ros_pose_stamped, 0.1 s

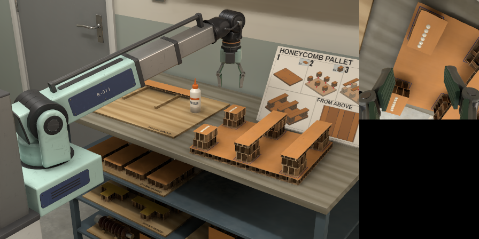R 733 -183 189, 0 -1 -100, 49 -87 1, 62. Camera -731 -1151 843, 70 58 -41, 63 -78 -2
pose: {position: {x: 0.7330, y: -0.1825, z: 0.1893}, orientation: {x: 0.967, y: 0.255, z: -0.001, w: 0.003}}
gripper: {position: 0.0621}

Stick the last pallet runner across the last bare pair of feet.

pose: {position: {x: 0.7568, y: -0.1134, z: 0.1983}, orientation: {x: 0.944, y: 0.330, z: 0.001, w: -0.001}}
